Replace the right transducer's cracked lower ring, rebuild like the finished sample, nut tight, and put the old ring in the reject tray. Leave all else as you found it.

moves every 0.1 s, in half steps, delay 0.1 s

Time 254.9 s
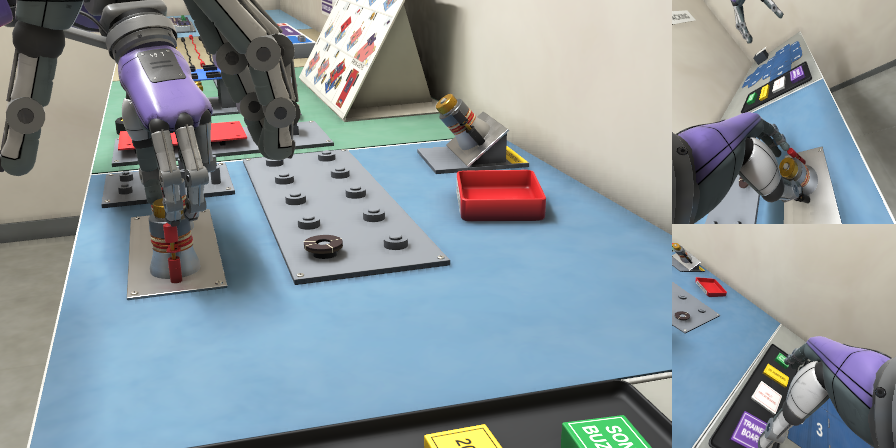C521 R478525344500600500597500523096t515488623i521606624m504606625r487607622e400490288 L459560430500600500446500584048t516484624i524421625m506421625r490459565e404514511

hold
L500488500i500501500
L500468500
L513458501500490500500
L531462504500472500500
L551484507500450500500e513468480
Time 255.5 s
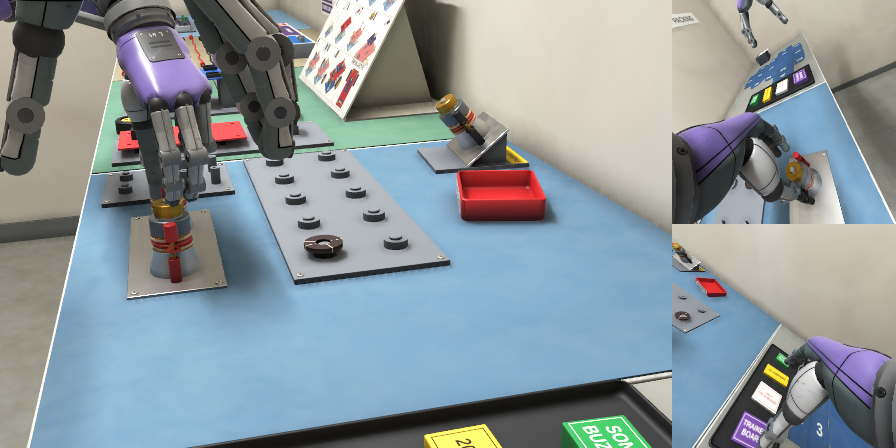C521 R478525344500600500597500523096t515488623i521606624m504606625r487607622e400490288 L460555430500600500443500582047t515484625i524422625m506422625r490459566e404512510

L574516510500426500500e523468471
L589538510500410500500
L596546510501406498500
L589544510501412498500
L579540510501422498500e555496437
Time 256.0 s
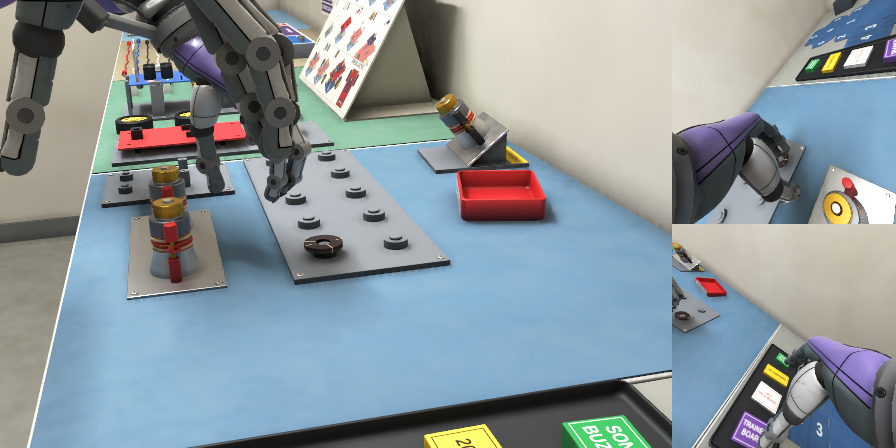C521 R478525344500600500597500523096t515488623i521606624m504606625r487607622e400490288 L480559433499600500404499529047t515484625i524422625m506422625r490459566e413506501

L560530508501440498500
L543522505502458496500
L526514505501474498500
L510506502
hold
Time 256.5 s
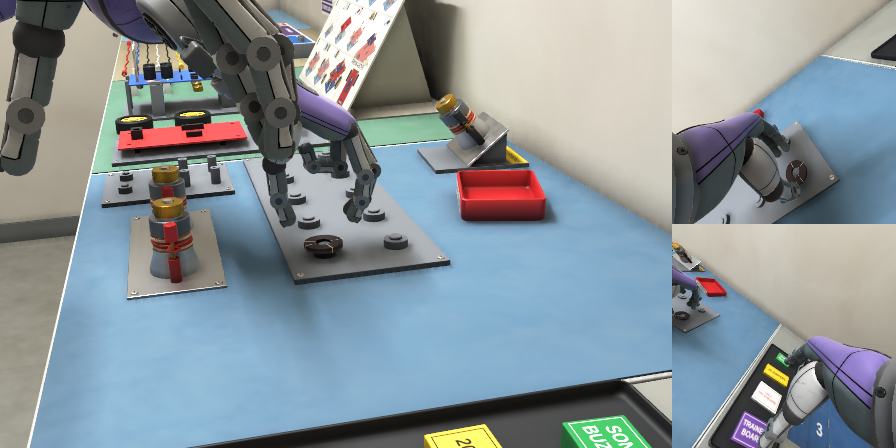C521 R478525344500600500597500523096t515488623i521606624m504606625r487607622e400490288 L495566434500600500402500479047t515484625i524422625m506422625r490459566e424506489

hold
hold
hold
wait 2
L497516497
L495530496
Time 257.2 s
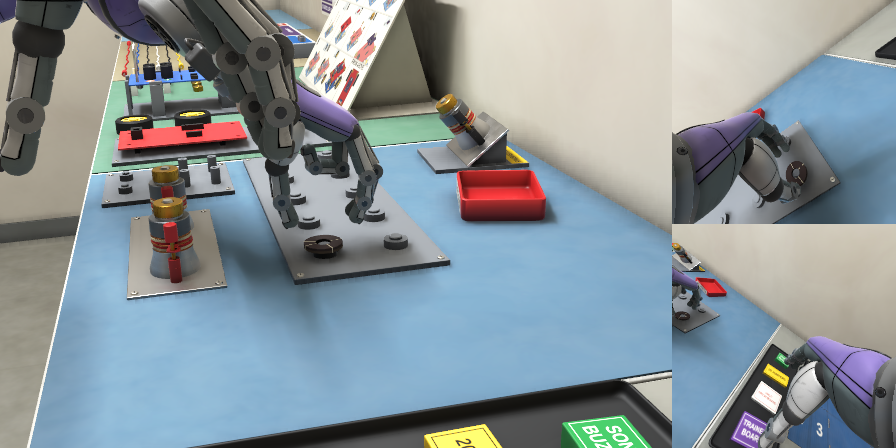C521 R478525344500600500597500523096t515488623i521606624m504606625r487607622e400490288 L495566434500600500402500479047t515484625i524422625m506422625r490459566e424506488

L497534497
L498528499
L500518500
hold
L500500500500498500500
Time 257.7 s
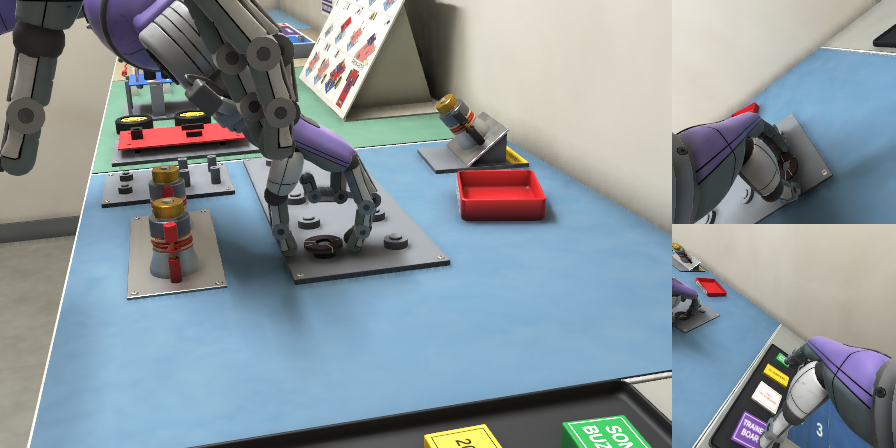C521 R478525344500600500597500523096t515488623i521606624m504606625r487607622e400490288 L495573434500600500402500479047t515484625i524422625m506422625r490459566e425510488

hold
hold
Lt500497500i500503500m500503500
Lt500491500i500508500m500508500
Lt500488500i500512500m500512500
Lt500498500i500502500m500502500
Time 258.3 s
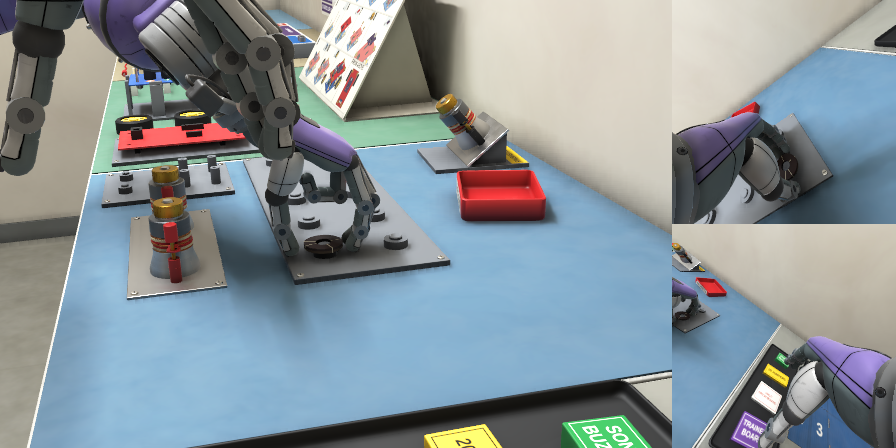C521 R478525344500600500597500523096t515488623i521606624m504606625r487607622e400490288 L494573434500600500402500478040t515481625i524426625m506425625r490459566e425510488

Lt500497499i499501499m500501499r500500499
Lt500492498i499503499m500502498r500500497
L500498500t500491498m500504499
L500482500t500491498i500505499m500505499r500500497e496486498
L503464499i500506499m500506499r500500497e495478496
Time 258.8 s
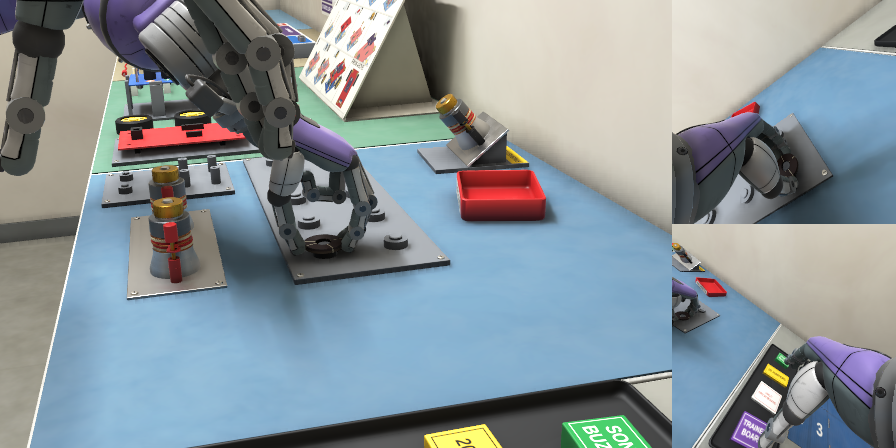C521 R478525344500600500597500523096t515488623i521606624m504606625r487607622e400490288 L494573434500600500402500478032t515476624i524429625m506429625r490459563e425510488

L508450501500504500500t501495499i500504499m500504499e493474497
L516444503500510500500r500500497
L529446508500520500500t501494499i499503500
L541452511500530500500r500499498
L547454512500534500500
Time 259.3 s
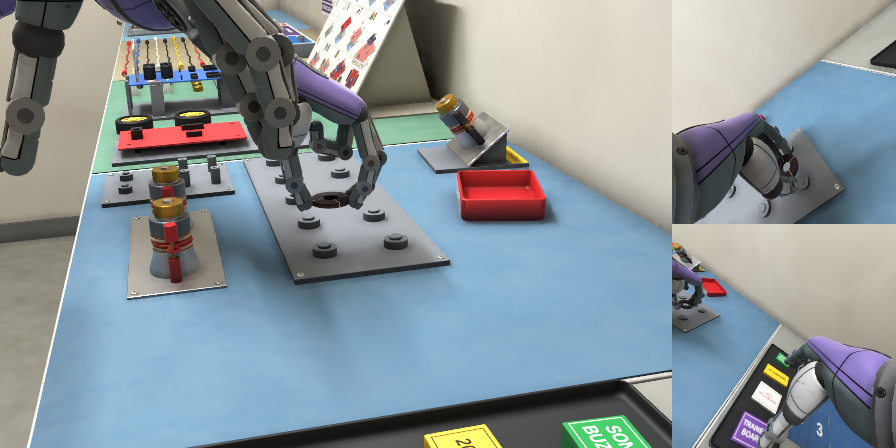C521 R478525344500600500597500523096t515488623i521606624m504606625r487607622e400490288 L498561435500600500401500486032t515477624i524430625m506429625r490459559e424505488

L547456512500534500500
L538466508500526500500t500492499i500504499m500504499r500499499
L525478507501518498500t500491498r500499498
L514488504499510497500t500490498
Lt501494499i499503499m500503499
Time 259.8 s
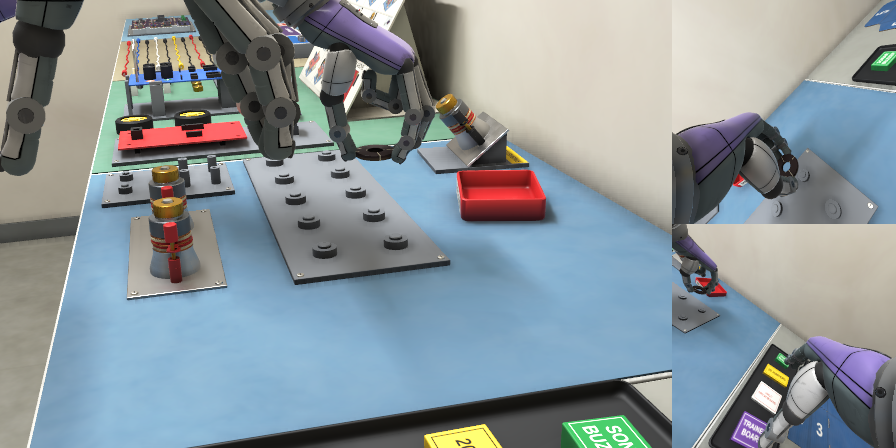C521 R478525344500600500597500523096t515488623i521606624m504606625r487607622e400490288 L509551437500600501401500511032t515477624i524430625m506429625r490457557e425506487

hold
Lr500500501
B501500500
B509500500
B523500500
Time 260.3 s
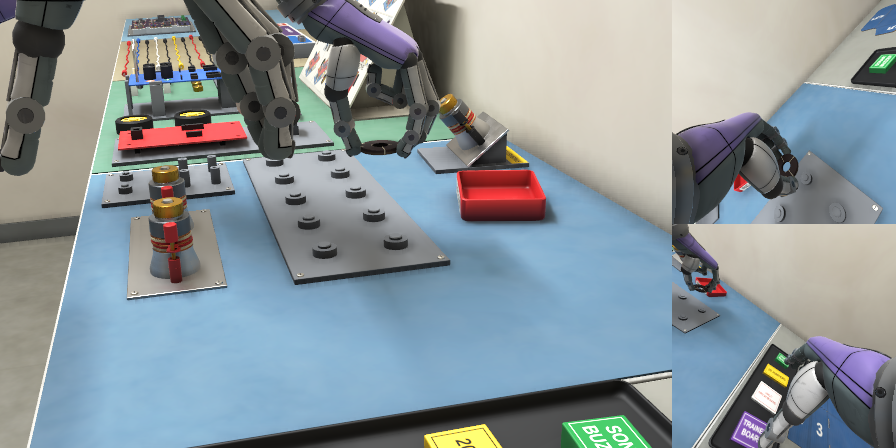C521 R478525344500600500597500523096t515488623i521606624m504606625r487607622e400490288 L509550437500600500401500513032t516477624i523430625m506429625r490457557e425507487

B538500500
B550500500
B556500500
B554500500
B547500500
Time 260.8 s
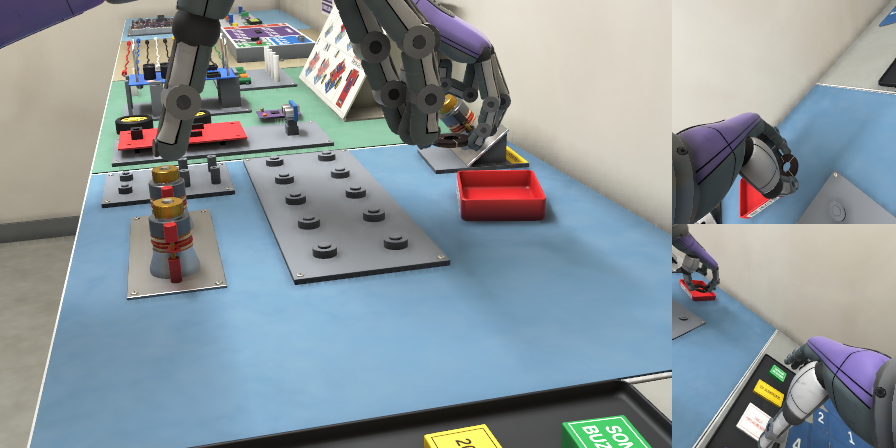C521 R498525349500600500597500523096t515488623i521606624m504606625r487607622e420490293 L530550442500600500401500513032t516477624i523430625m506429625r490457557e445507492

B535500500
B518500500
hold
hold
hold
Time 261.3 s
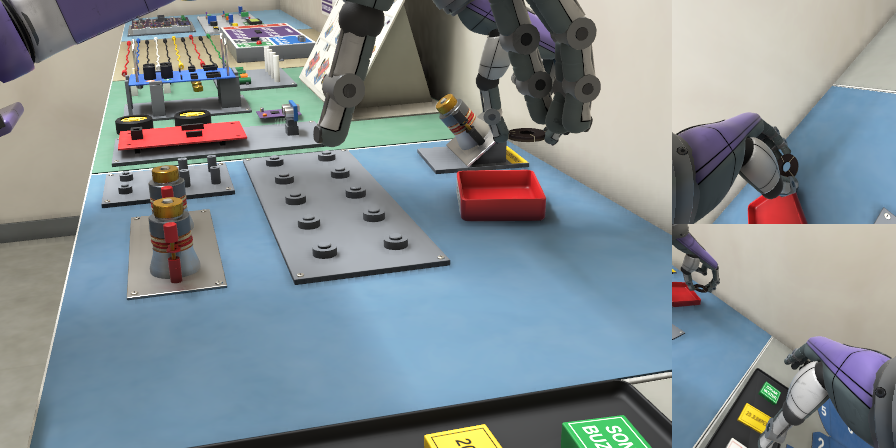C521 R514525353500600500597500523096t515488623i521606624m504606625r487607622e435490297 L545551446500600500401500513032t516477624i523430625m506429625r490457557e461507495

hold
hold
hold
Lt499493499i500503500
hold
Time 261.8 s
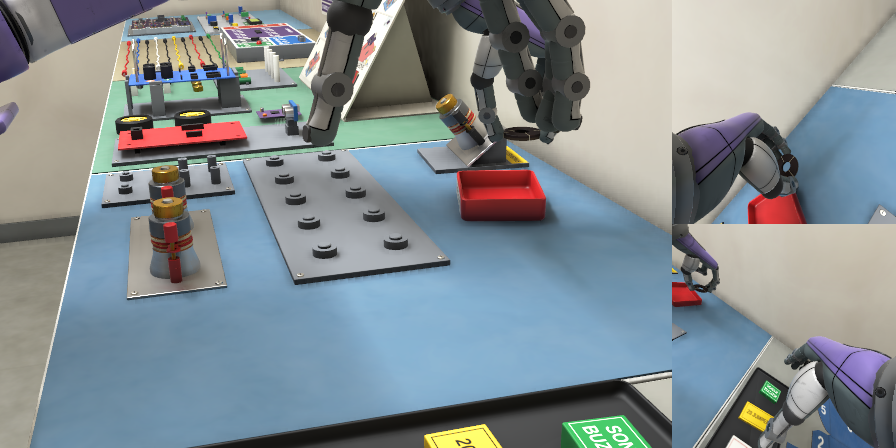C521 R513525353500600500597500523096t515488623i521606624m504606625r487607622e435490297 L544550446500600500401500513032t516477624i523430625m506429625r490457557e460507495

hold
hold
L500502511500514500500
L500504526500530500500
L502508542500546500500
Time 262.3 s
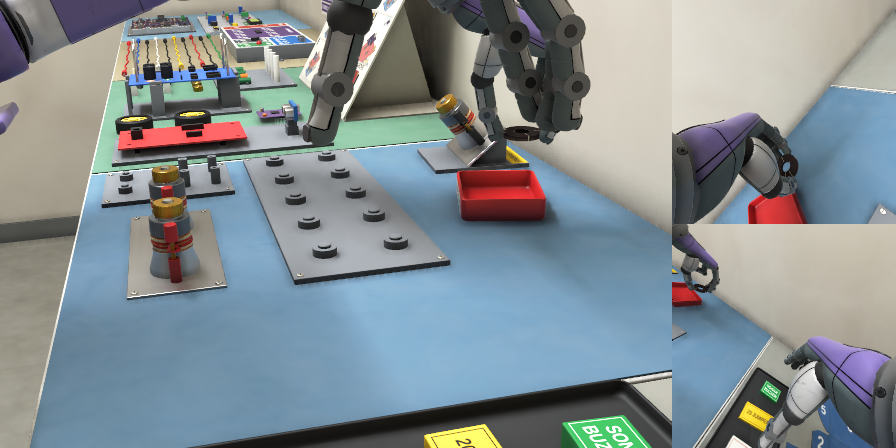C521 R513525353500600500597500523096t515488623i521606624m504606625r487607622e435490297 L544550446500600500401500517032t514477624i524430626m506429625r490457557e460507496

L501512553500560500500
L501514559500568500500t502493498
L501512559500568500500t502492498m500504499
L501512548500556500500t502491498i500504499m500505499r500500499
L500510530500544500500
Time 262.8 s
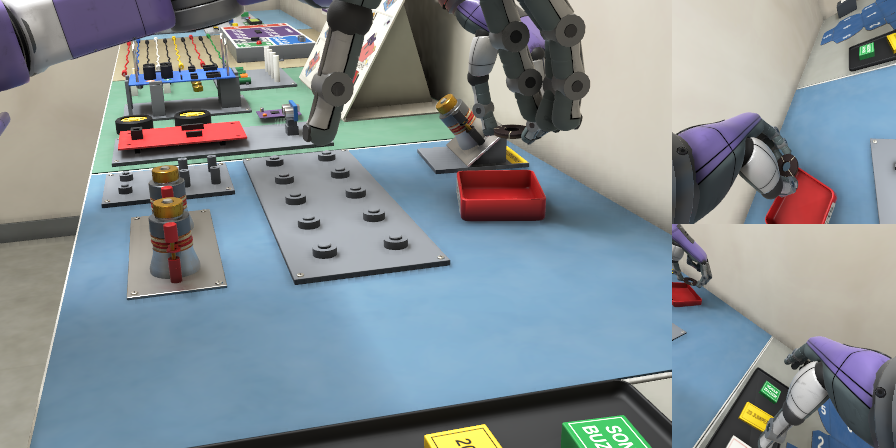C521 R513525353500600500597500523096t515488623i521606624m504606625r487607622e435490297 L544553460500600500424500565032t515476624i524430626m506429625r490457557e459518501

L500510520503536499500i499505499
L501514518503532499500
L500532520502522501500t500491499
L500550520500510500500e502520501
L499558513500504500500t500492499i500503499m500504499e499522508
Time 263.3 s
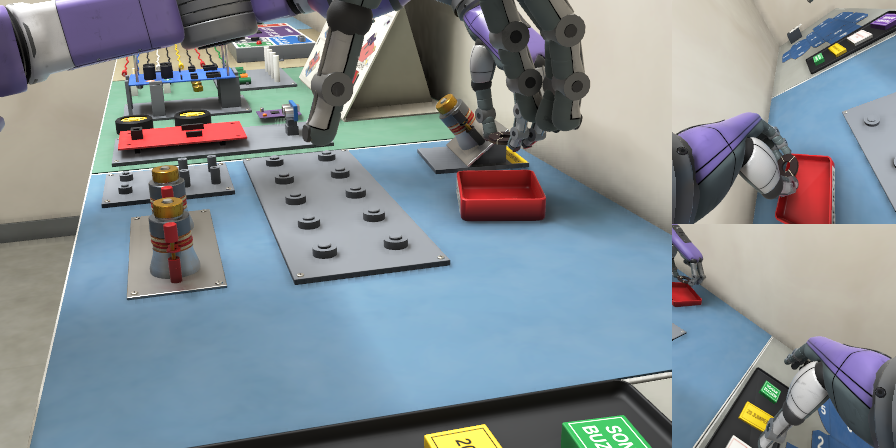C521 R513525353500600500597500523096t515488623i521606624m504606625r487607622e435490297 L545558467500600500448500585031t516476624i524430625m506430625r490457556e463523496

L500558504t500494498m500503499
L500550500
L500538500r500500501
L500528500t500493499
L500520500
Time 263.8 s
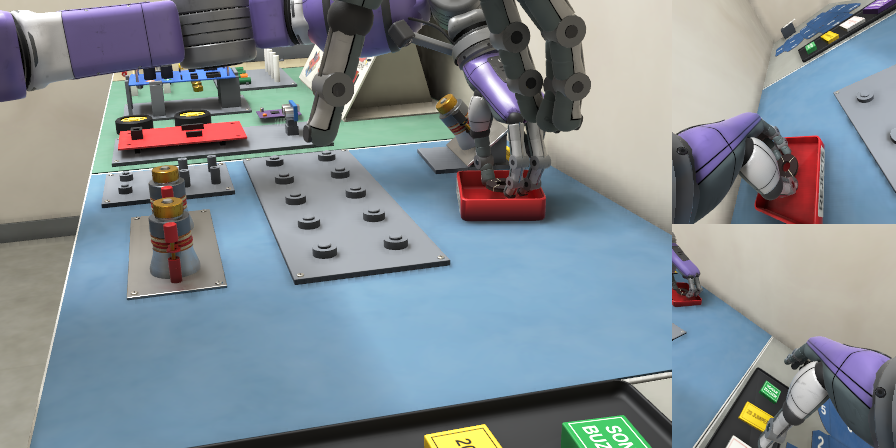C521 R513525353500600500597500523096t515488623i521606624m504606625r487607622e435490297 L544572468500600500450500586032t515477624i524430625m506430625r490457556e463529498

L500512500
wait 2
Lt501491499m500504499r500500499
Lt501493499m500503499
Lt500498500i500501500m500501500r499500500
Lt500501500i500499500m500499500r500500501
Lt500502500i500499500m500499500
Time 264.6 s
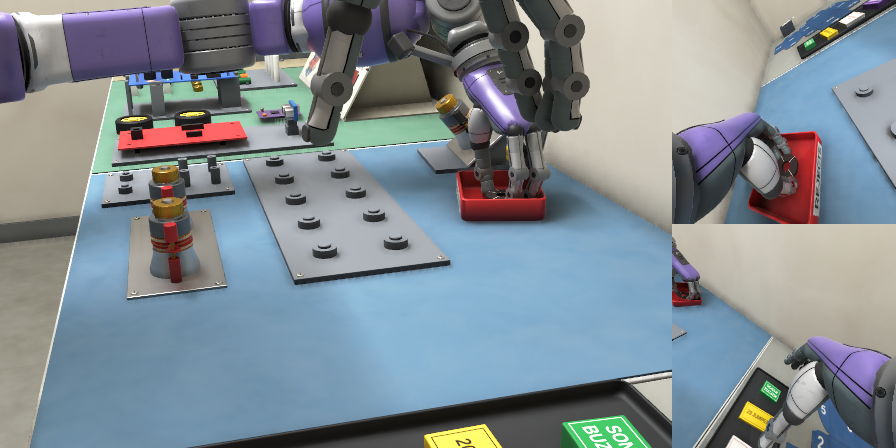C521 R513525353500600500597500523096t515488623i521606624m504606625r487607622e435490297 L545574468500600500450500586032t515477624i524430625m506429625r490457557e463531498

Lt500503500i500498500m500498500
Lt500503500i500498500m500497500
Lt500504500i500497500m500496500
Lt500505500m500496500
Lt500505500i500498500
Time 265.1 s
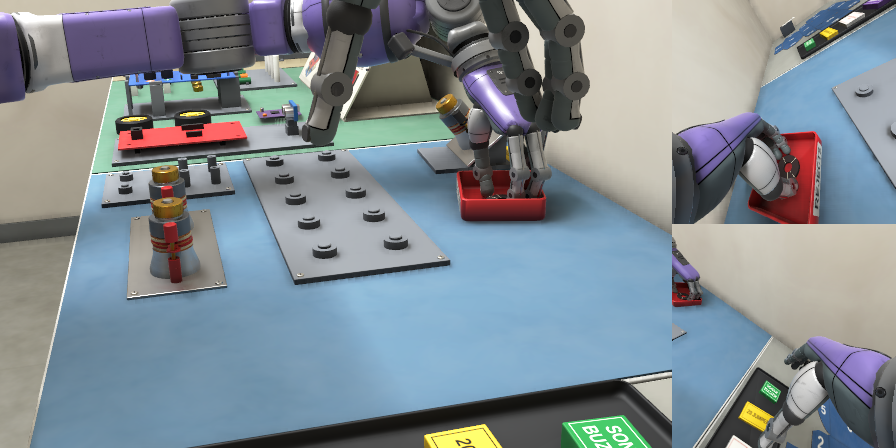C521 R513525353500600500597500523096t515488623i521606624m504606625r487607622e435490297 L544574468500600500450500586037t515479624i524426625m506426625r490457557e463531498

Lt500504500m500497500
Lt500503500i500498500
hold
L500500500m500498501
L500482500
L500462500
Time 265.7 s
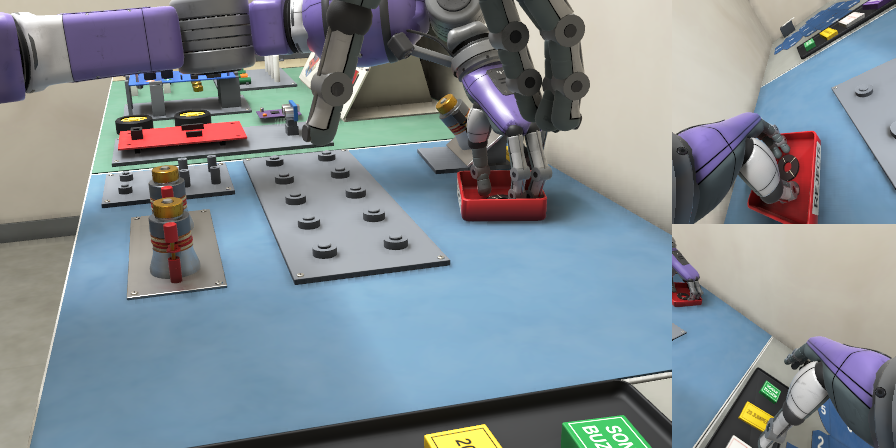C521 R513525353500600500597500523096t515488623i521606624m504606625r487607622e435490297 L544574468500600500450500586044t515483624i524424625m507424625r490457557e463531498

L500444500t500499500i500501500m499500500r500501503
L498436499m500501499r500501505
L486432496i499500500r500502506e492460508
L471432492m500501500r500501505
L444444489
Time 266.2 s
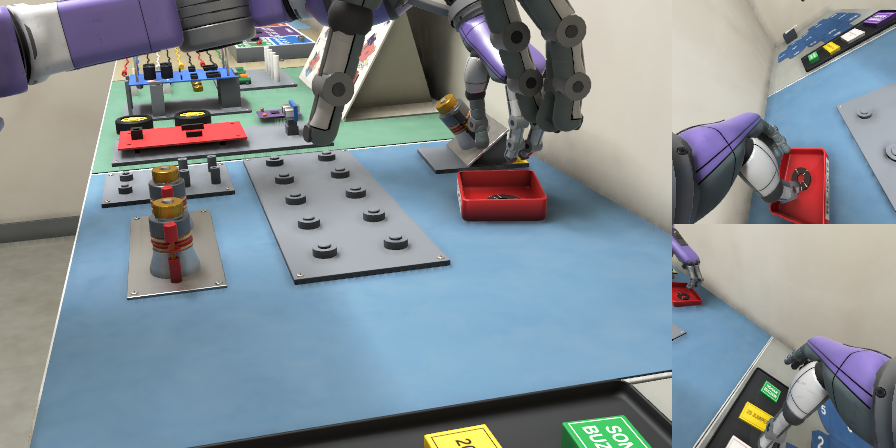C521 R513525353500600500597500523096t515488623i521606624m504606625r487607622e435490297 L543558468500600500449500586043t515483624i524425625m506424625r490459563e462524498

L421464481r500500502
L416478482
L426486484e454494548
L445492487e467492532
L463496491
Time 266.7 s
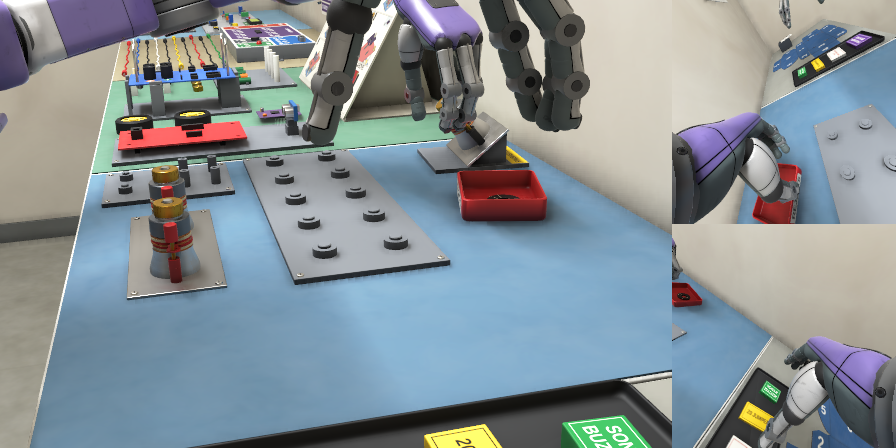C521 R513524353500600500597500523096t515488623i521606624m504606625r487607622e435490297 L524550464501600500449500586043t515483624i523424625m506424625r490459566e449520513

L483500495
hold
L500500500
hold
hold
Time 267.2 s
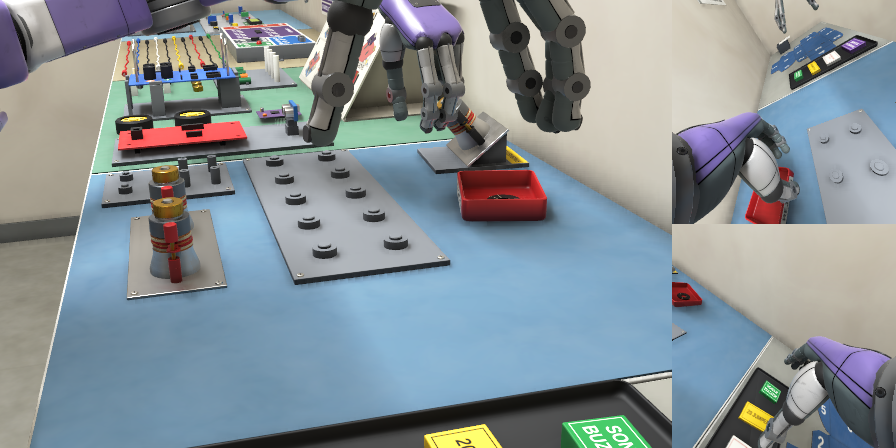C521 R513525353500600500597500523096t515488623i521606624m504606625r487607622e435490296 L520550463500600500449500586043t515483624i523424625m506424625r490459566e446519516

hold
hold
hold
hold
hold
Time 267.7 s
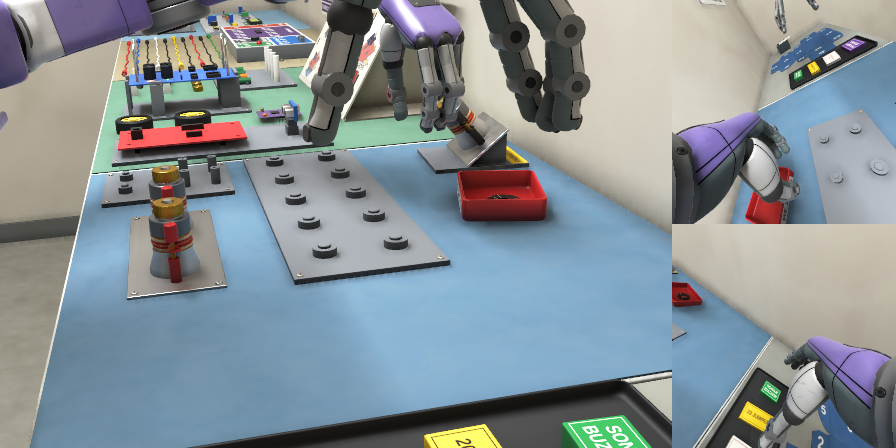C521 R513525353500600500597500523096t515488623i521606624m504606625r487607622e435490296 L520550463500600500450500586043t515483624i523424625m506424625r490459566e446519516

done
